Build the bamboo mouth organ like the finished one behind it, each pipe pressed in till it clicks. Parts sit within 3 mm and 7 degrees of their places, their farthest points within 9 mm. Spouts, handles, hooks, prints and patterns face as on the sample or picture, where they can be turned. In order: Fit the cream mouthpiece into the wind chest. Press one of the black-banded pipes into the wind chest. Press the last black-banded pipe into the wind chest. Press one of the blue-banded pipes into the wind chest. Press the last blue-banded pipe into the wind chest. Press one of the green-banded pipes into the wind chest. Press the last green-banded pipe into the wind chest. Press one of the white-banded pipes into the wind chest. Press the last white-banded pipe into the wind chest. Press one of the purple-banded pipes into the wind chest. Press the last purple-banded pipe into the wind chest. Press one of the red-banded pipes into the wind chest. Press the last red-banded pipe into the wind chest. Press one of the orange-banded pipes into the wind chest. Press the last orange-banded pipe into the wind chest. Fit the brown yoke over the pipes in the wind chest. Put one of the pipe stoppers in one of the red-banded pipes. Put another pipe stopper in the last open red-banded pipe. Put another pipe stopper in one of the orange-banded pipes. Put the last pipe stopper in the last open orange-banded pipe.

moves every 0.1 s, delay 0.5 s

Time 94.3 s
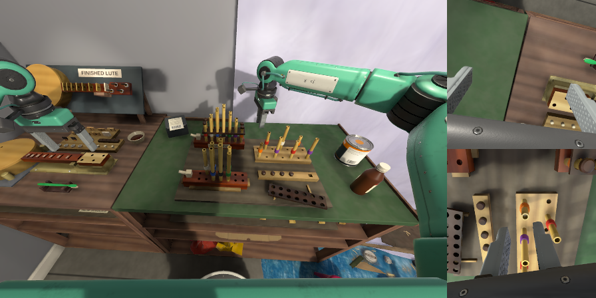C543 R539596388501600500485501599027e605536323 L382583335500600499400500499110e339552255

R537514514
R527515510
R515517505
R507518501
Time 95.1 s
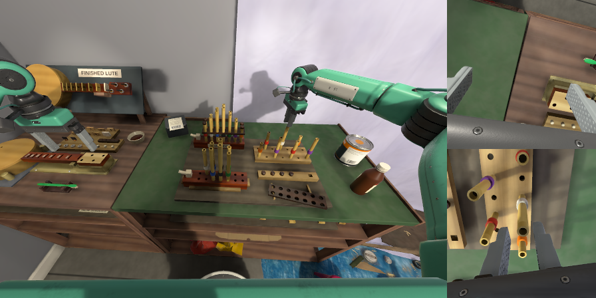C543 R575606403501600500485500599027e616543319 L381583335500600499400500499110e339552255

R500499498
hold
hold
hold
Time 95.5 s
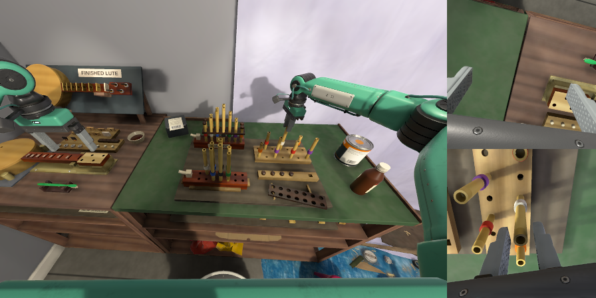C543 R576613403501600500485500599027e616547319 L381583335500600499400500499110e339552255

R501499499500500501473
R501499498
hold
hold
hold
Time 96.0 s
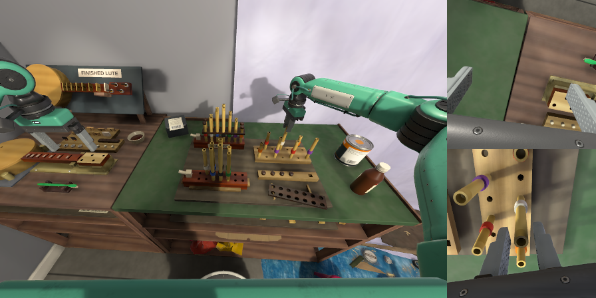C543 R575613403501600500485500599027e616547319 L381583335500600499400500499110e339552255

hold
R501495499
R501487499
R498481497
R495479495
R487479492500499500500e495489502
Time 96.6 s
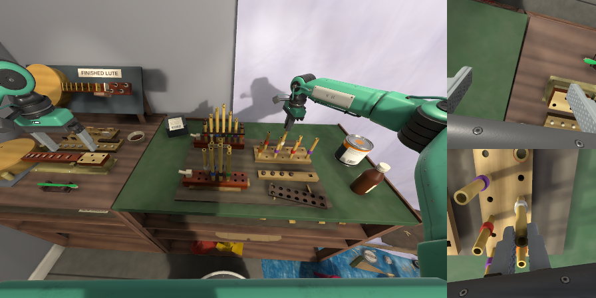C543 R575613403501600500485500599014e617547319 L381583335500600499400500499110e339552255

R476479487500497500500e494485501
R469479483500495500500e493486502
R467481481500494500500e492491504
R468484478500495500500
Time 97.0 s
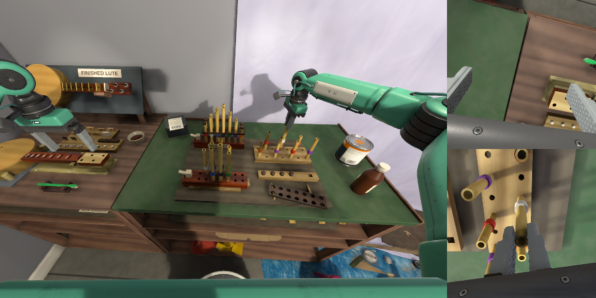C543 R575607402501600500485500599014e617545319 L381583335500600499400500499110e339552255

R470488472500494500500
R471491465500493500500
R471492460499493500500
R470492457499493500500
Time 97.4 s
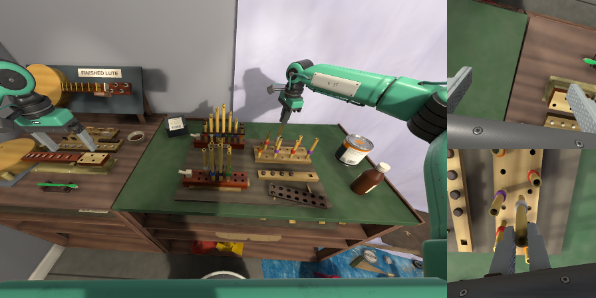C543 R564599397501600500480500598014e616539318 L381583335500600499400500499110e339552255

R468492457500493501500
R468493459500493501500e495492501
R467494459499493500500e492491503
R466494459499493500500e488493506
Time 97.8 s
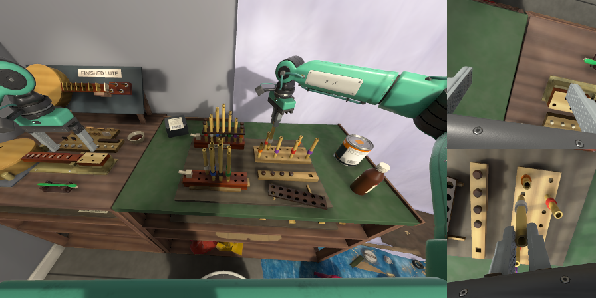C543 R550594384501600501471500596014e616536317 L381583335500600499400500499110e339552255

R465494461500493500500e486493507
R464494463500493501500e481492509
R462495464499493501500
R459496467500493500500
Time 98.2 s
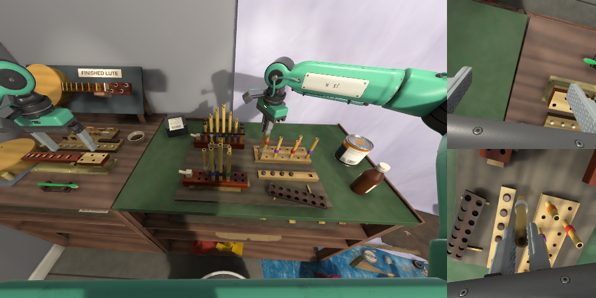C543 R536591366501600501461500592014e616533316 L381583335500600499400500499110e339552256

R456497471500493500500
R454498477500493500500
R452500484500493501500e455496515
R452503494500493501500e453499514
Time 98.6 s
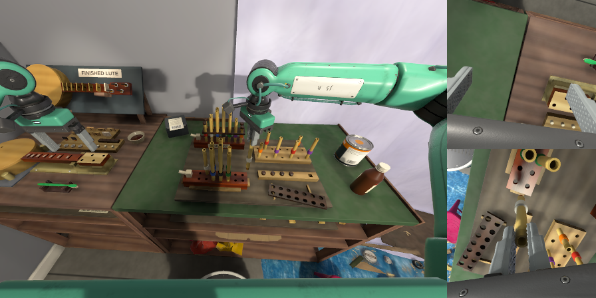C543 R521589349501600501451500587014e610529319 L381583335500600499400500499110e339552256

R455506503500493500500e454504513
R462509511500494500500e460509511
R472511517500495501500e470511508
R484515520500495501500
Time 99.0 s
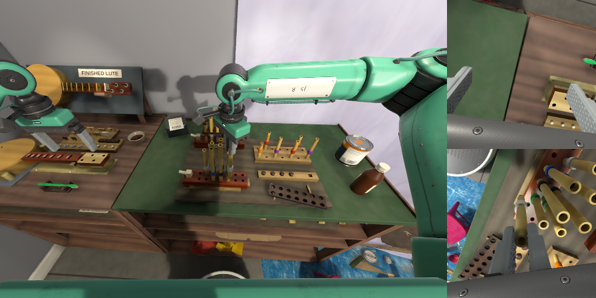C543 R501588338501600501442500582014e595526325 L382583335500600499400500499110e340552256

R494520519501496501500
R499521513
R501517506500499500500
R501511501
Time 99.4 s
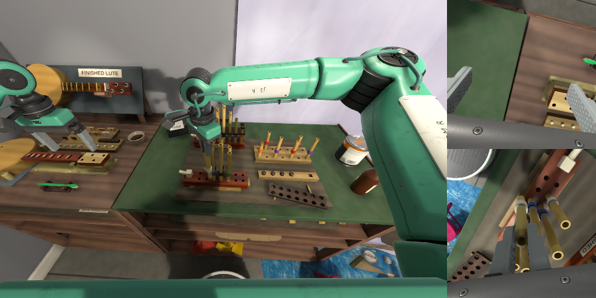C543 R482591340501600500435501576014e576527330 L382583335500600499400500499110e340551256

R501504499
hold
hold
hold
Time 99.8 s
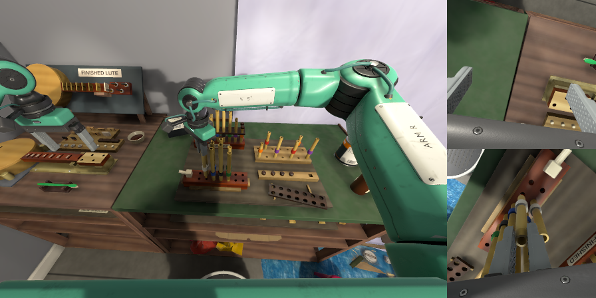C543 R479600348501600501431500573014e570533332 L382583335500600499400500499110e340551256

R501500500
R501501500
R501502499
R501502499
R501503499
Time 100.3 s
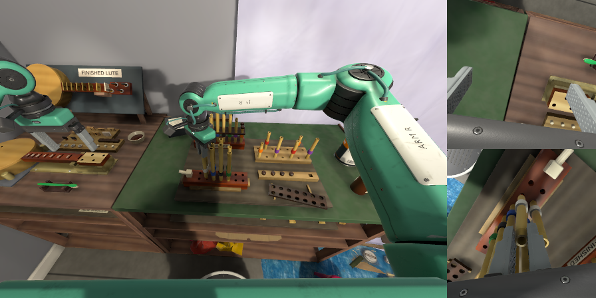C543 R479602348501600500431500572014e570534333 L382583335500600499400500499110e340551256

R501505499
R502505498
hold
hold
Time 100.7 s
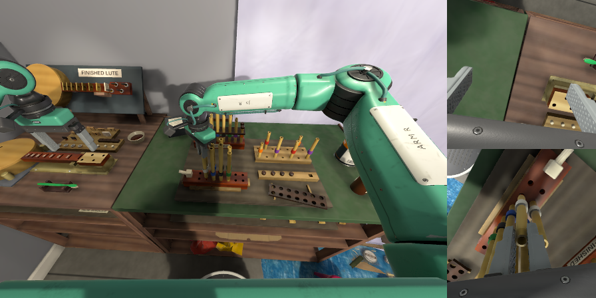C543 R479603348501600500431500572014e570535333 L382583335500600499400500499110e340551256

R501502499
R501505499
R501508499
R501510499
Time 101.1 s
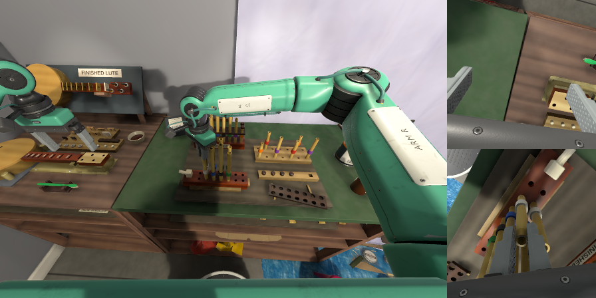C543 R479605348501600500431500572014e570536333 L382583335500600499400500499110e340551256

R501513499
R501518499
R502520500
R502518500
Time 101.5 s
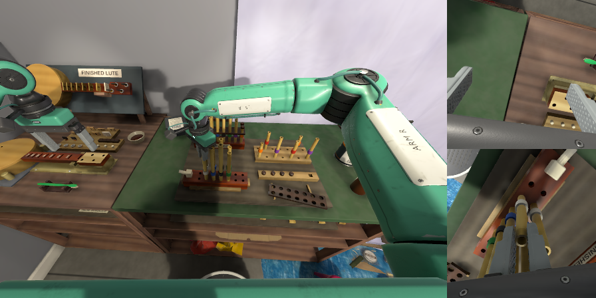C543 R479606348501600500431500572014e570537334 L382583335500600499400500499110e340551256

R502509500
R502501499
R502500499
R502499499
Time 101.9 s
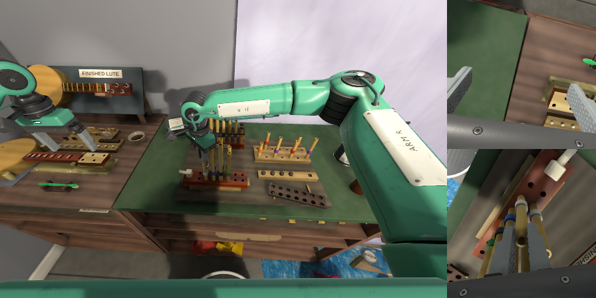C543 R478608349501600501431499572015e569538335 L382583336500600499400500499110e340552257

hold
hold
R501499499500501500514
R502498499
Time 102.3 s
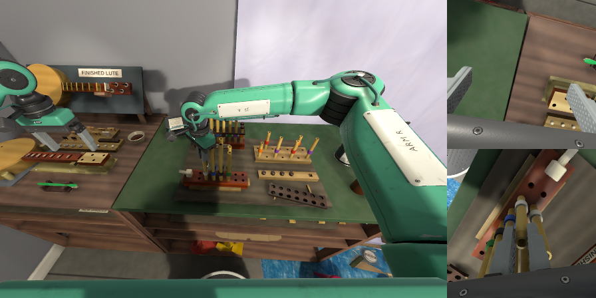C543 R479608348501600500431500572014e570538334 L382583335500600499400500499110e340551256

R501497498500500500500
R501496498
R501489498
R501480499
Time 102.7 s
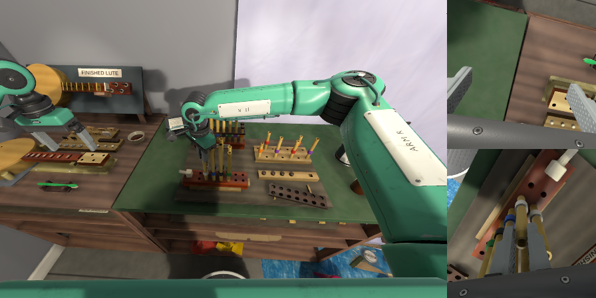C543 R479608348501600501431500572016e570538334 L382583335500600499400500499110e340551256

R500472498500502500500
R500468497500505500500
R502468498500507501500e501481495
R508471501500508500500e504483495
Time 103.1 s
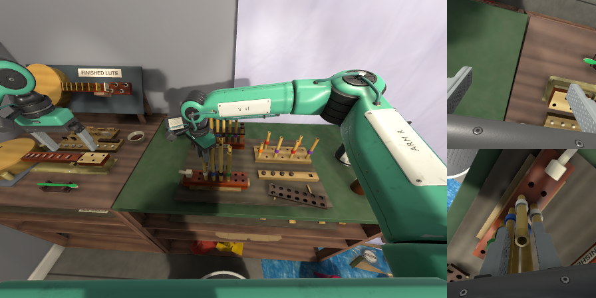C543 R479607348501600500431500572028e570538334 L382583335500600499400500499110e340551256

R518475507500509500500
R529480512500511500500
R540487518500513500500
R547495522500514500500
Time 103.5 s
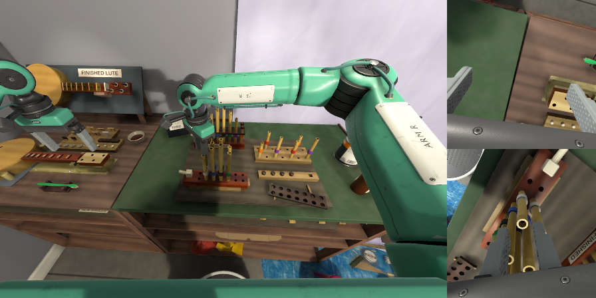C543 R479595348501600500435500576028e570532332 L382583335500600499400500499110e340551256

R550502523500515500500
R550507521500515500500
R549511520501515500500e534506490
R549514520501515500500e531506490
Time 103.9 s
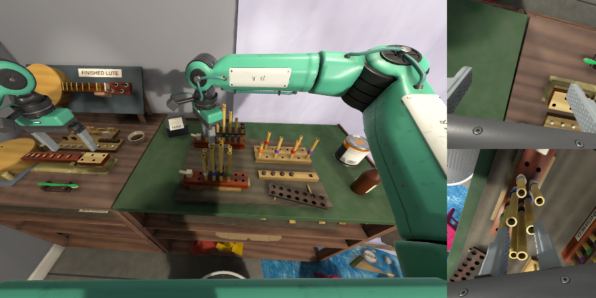C543 R488585352501600500447500585028e577526330 L382583335500600499400500499110e340551256

R549514519500515500500
R550515519500515500500
R550516520500515500500
R549516520500515500500
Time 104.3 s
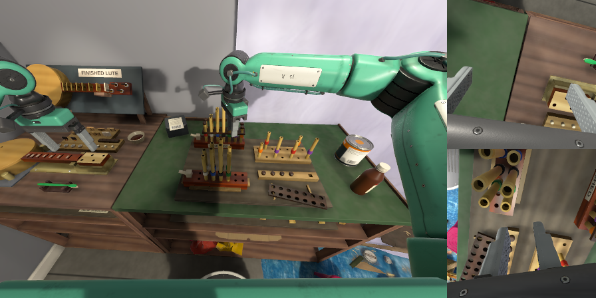C543 R508587363500600500467500595028e592528327 L382583335500600499400500499110e340551256

R549516519500515500500
R548517519500515500500e518508490
R547517519500515500500e514508492
R544518518501514499500
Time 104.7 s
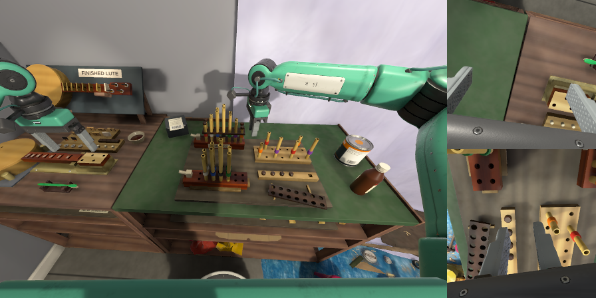C543 R529594372500600500490500599028e607532322 L382583335500600499400500499110e340552255

R537519514501511499500
R528520510500508500500
R516520506
R508520502500502500500
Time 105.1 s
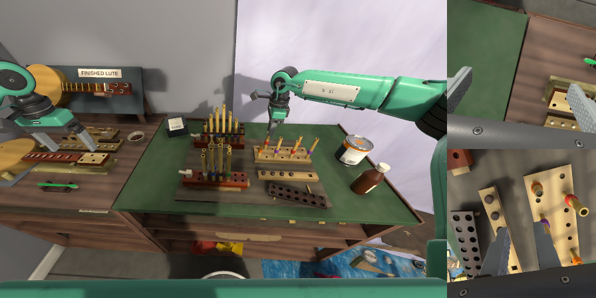C543 R550601381500600500513500599028e616536317 L381583335500600499400500499110e339551255

R502517500
R501514499
R500508498
hold
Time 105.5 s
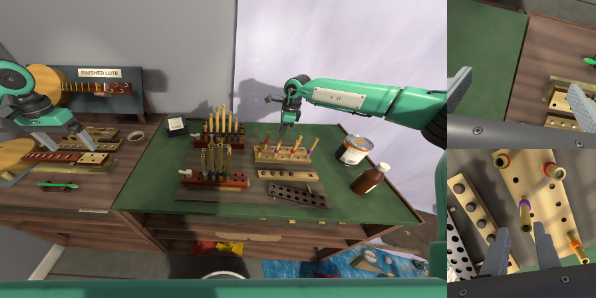C543 R564610387501600499528500596028e621541315 L381583335500600499400500499110e339552255

hold
hold
hold
hold
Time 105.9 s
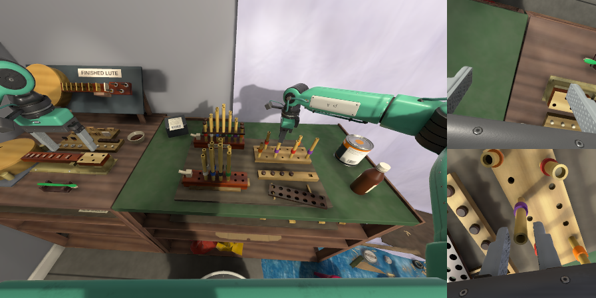C543 R565617388501600499529500596028e622545315 L381583335500600499400500499110e339551255

R500499499
hold
hold
hold
R501499499500500500472
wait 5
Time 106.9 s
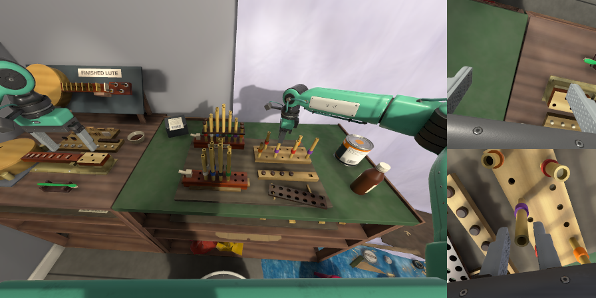C543 R565617388501600500528500596028e622545315 L381583335500600499400500499110e339552255

R501495499
R501486499
R499481497
R494482495
R486484490
R475484483
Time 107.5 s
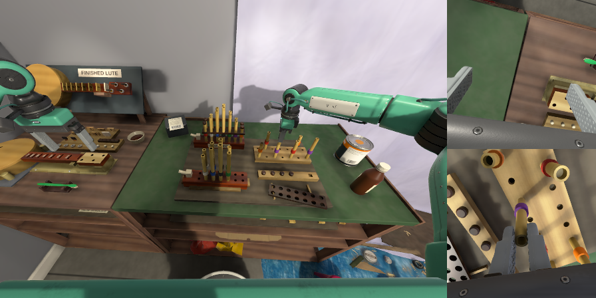C543 R565617388501600499528500596014e621545315 L381583335500600499400500499110e339552255

R466485478e490488505
R461487475
R462488476
R468490479
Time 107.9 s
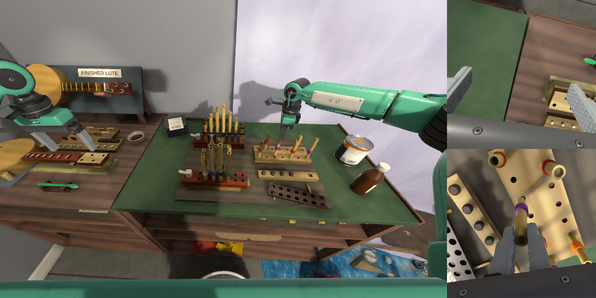C543 R564611387501600500529500596014e622542315 L381583335500600499400500499110e339552255

R473492482
R476494484
R473496482
R465497477
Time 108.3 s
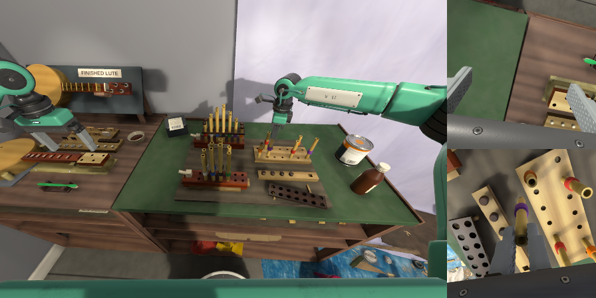C543 R550605379501600500529500596014e618538316 L381583335500600499400500499110e339552255

R460498475e477492511
R460499475
R465502477
R473507481
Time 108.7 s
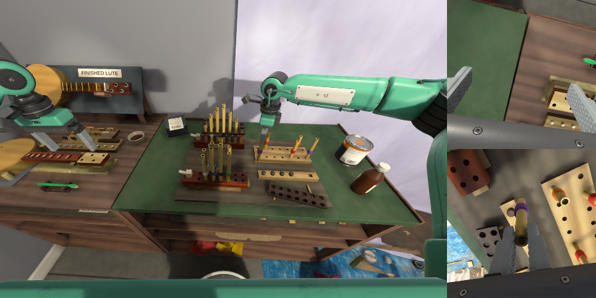C543 R537602371501600500529500596014e614535319 L381583335500600499400500499110e339552255

R482510487500499501500
R492512493
R498510497
hold
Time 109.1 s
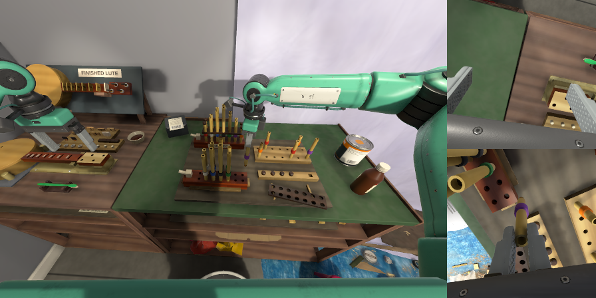C543 R521601361501600500529500596014e605532323 L382583335500600499400500499110e340552256

hold
hold
R501500499
R502502500
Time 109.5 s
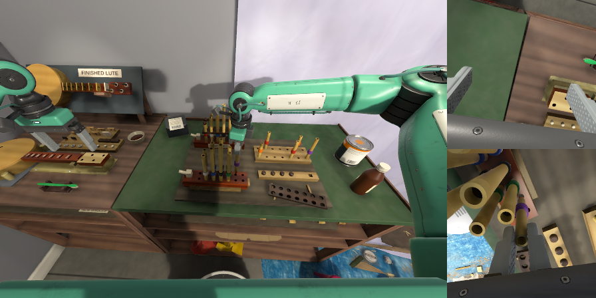C543 R512605355501600500528500596014e599534326 L382583335500600499400500499110e340551256

R502503500
R502503499
R501503499
R501504499
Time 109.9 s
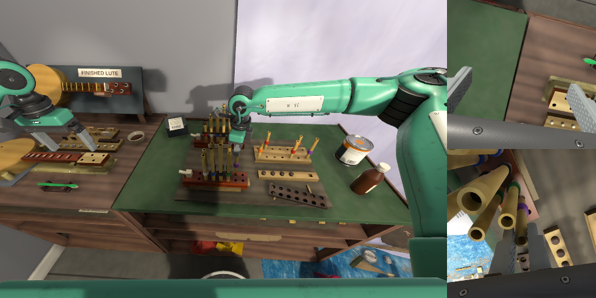C543 R511607355500600500528500596014e599534326 L382583335500600499400500499110e340552256

R501505499
hold
R501501499
hold
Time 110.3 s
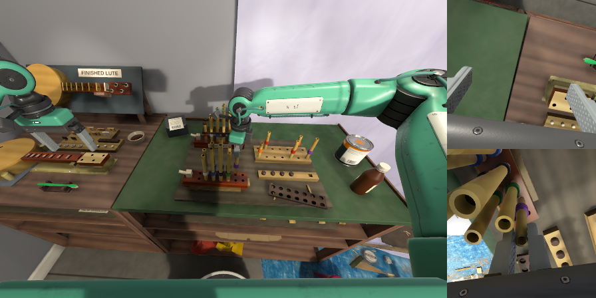C543 R512608355500600500528500596014e599535326 L382583335500600499400500499110e340551256

R501499498501500500500
hold
R502499499
R502501499
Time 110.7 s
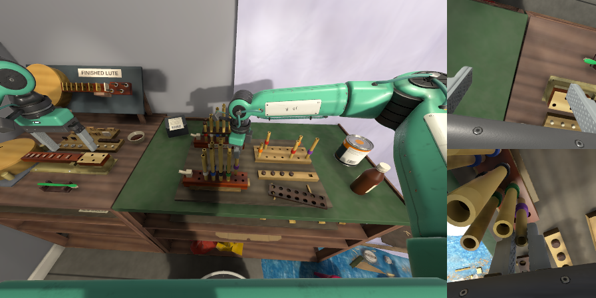C543 R512610355500600500528500596014e599536327 L382583335500600499400500499110e340551255

R501504499
R500507499
R500510499
R501512499
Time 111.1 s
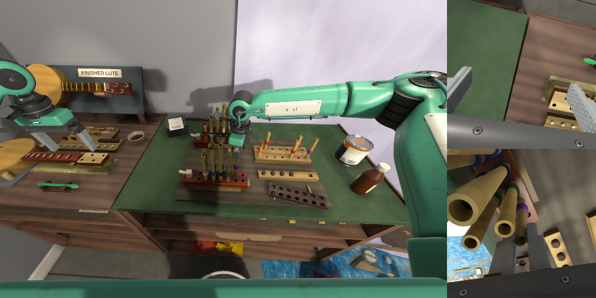C543 R512610355500600500528500596014e599536327 L382583335500600499400500499110e340552256

R502518499
R502519499
hold
R502513499500501499500
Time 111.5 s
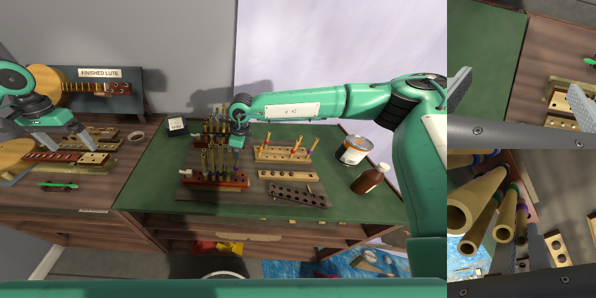C543 R511612355501600500528500596014e599537327 L382583335500600499400500499110e340552256

R502504499
R502501499
hold
hold
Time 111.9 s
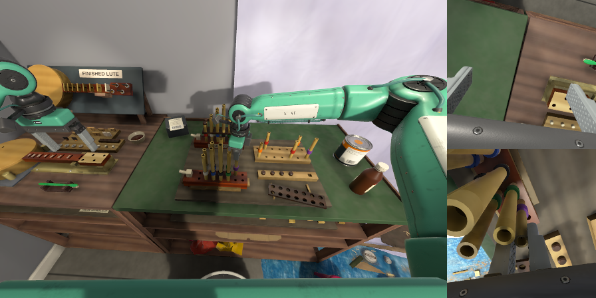C543 R511613356500600501527499596014e598538328 L382583336500600499400500499110e340552257

hold
R501500499500500499513
hold
R501499499
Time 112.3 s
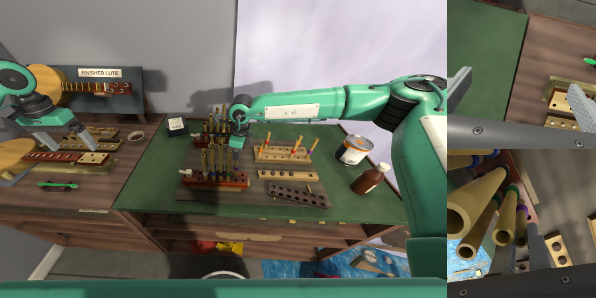C543 R511613355500600500528500596014e599538327 L382583335500600499400500499110e340551256

R501496498
R501488498e499492499
R502482499e499489498
R507482500
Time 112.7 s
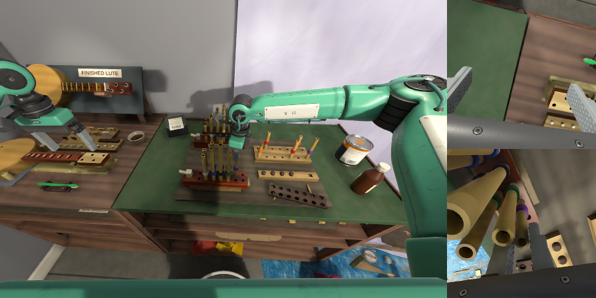C543 R511613355500600501528499596027e599538327 L382583335500600499400500499110e340551256

R514487502
R526491507500503500500
R537494511500506500500
R546496513500509500500
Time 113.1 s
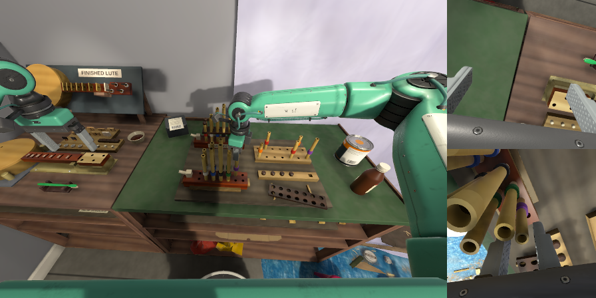C543 R511610355501600501528499596027e598536327 L382583335500600499400500499110e340552255

R551498514500510500500
R553499515500510500500e531503481
R553500516500510500500e528503481
R552500516500511500500e525504482
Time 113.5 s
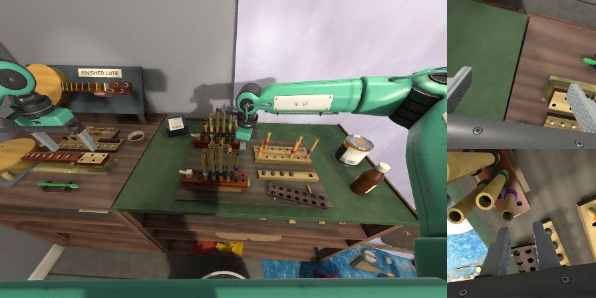C543 R519605358501600501531499595027e603534324 L382583335500600499400500499110e340552256

R552500515500511500500e523507483
R553500516500510500500e521506483
R553501515500510500500e518504484
R553500515500510500500
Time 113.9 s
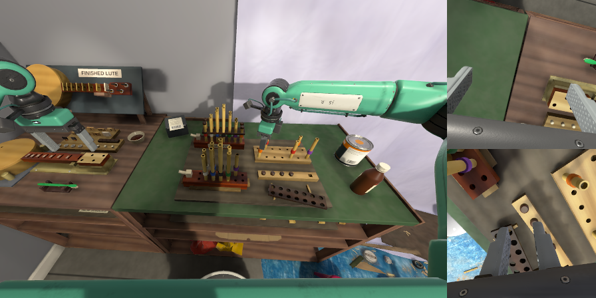C543 R541604365501600500545499589027e617535316 L382583335500600499400500499110e339552255

R552500514500510500500
R553501514500511500500
R552502514500511500500
R549504514500510499500
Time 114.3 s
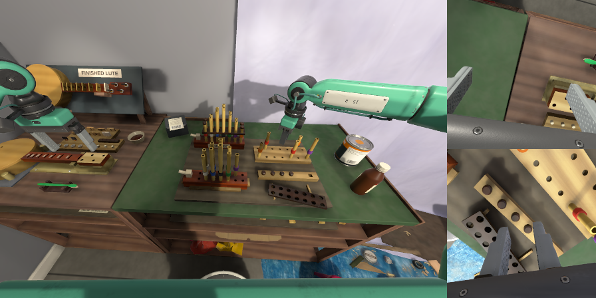C543 R563605372501600500558500581027e628537308 L381583335500600499400500499110e339551255

R545506512501508499500
R536508510501505500500e502504499
R527511507500503500500
R515514503
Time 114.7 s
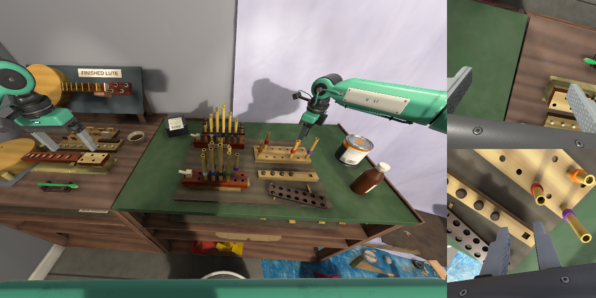C543 R586605379500600499571500571027e635539301 L381583335500600499400500499110e339552256

R506517501
R502516500
R500514499
R500508498
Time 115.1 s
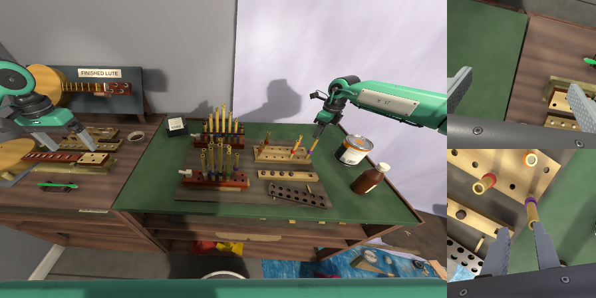C543 R604609385500600499578500563027e638542299 L381583335500600499400500499110e339552256

hold
R500499499
hold
hold
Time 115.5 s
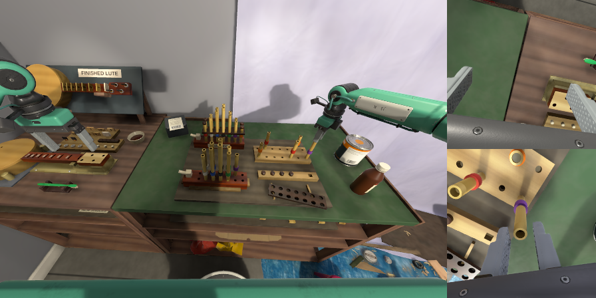C543 R607616386500600499578500563027e638545299 L381583335500600499400500499110e339552255

hold
R500499499500500500473
hold
R499499498
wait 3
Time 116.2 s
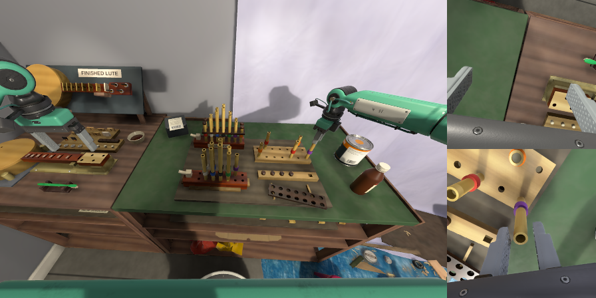C543 R607618386501600499578500563027e638546299 L381583335500600499400500499110e339552255

R500495499
R500487499
R498482497
R494484495
